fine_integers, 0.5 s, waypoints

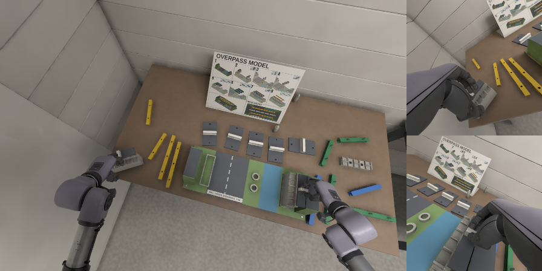R 283 -421 136, 10 24 -97, 98 -19 5, 6, tips 15 38 124, 22 60 125, 5 58 125, -12 43 55, -28 40 51. L 353 332 205, 0 0 -100, -100 5 0, 37, tips 15 -20 124, 23 -72 125, 5 -73 125, -11 -40 66, -27 -37 59. Base. Head 0 69. Camera 216 0 935, 36 0 -93, 0 -100 0
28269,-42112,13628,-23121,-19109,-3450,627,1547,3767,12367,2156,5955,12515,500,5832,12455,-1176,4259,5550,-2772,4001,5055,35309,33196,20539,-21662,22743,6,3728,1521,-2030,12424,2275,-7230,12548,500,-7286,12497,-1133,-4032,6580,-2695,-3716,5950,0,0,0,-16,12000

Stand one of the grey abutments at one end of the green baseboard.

28229,-42049,13425,-23104,-19068,-3480,1175,1547,3312,12340,2169,6403,12525,500,6285,12478,-1165,4263,5542,-2741,3969,5075,37731,34657,19126,-17554,26044,56,1225,1600,-3335,12194,2198,-6471,12426,500,-6675,12392,-1134,-4033,6522,-2703,-3802,5843,3,9,2,-38,12000
